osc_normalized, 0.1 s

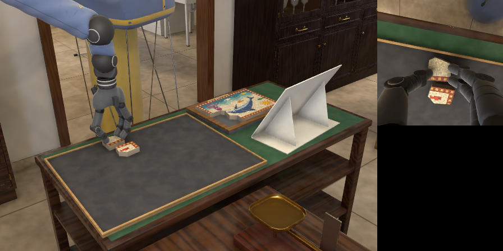R 505 -682 47, -1 0 -100, 22 98 0, 33, tips 0 -27 177, 15 26 179, -15 29 178. Camera 1422 -1536 710, -51 73 -46, 82 57 -2

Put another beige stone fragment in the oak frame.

[0.011, 0.016, 0.057, 0.002, 0.001, -0.021, 0.76, 0.000, 0.000, 0.000, 0.000, 0.000, 0.000, 0.000, 0.000, 0.000]
